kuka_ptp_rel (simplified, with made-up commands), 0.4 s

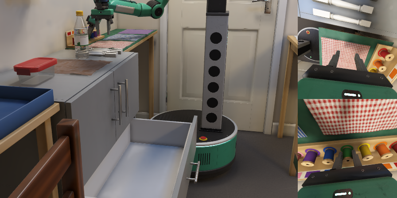R joints 30 -11 -46 72 -4 -79 42, 630 124 840, 47 6 -88, -11 99 0, 30. L joints 54 58 -81 114 64 -79 -32, 471 290 885, 0 1 -100, 100 1 0, 49. Torso joints 747. Base. Camera -172 2040 1127, 21 -92 -32, -98 -22 0

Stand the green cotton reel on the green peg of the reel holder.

R: PTP_REL {A1 -0.08, A2 0.03, A3 -0.01, A4 0.17, A5 -0.01, A6 -0.11, A7 -0.03}
R: GRIP(43.0)
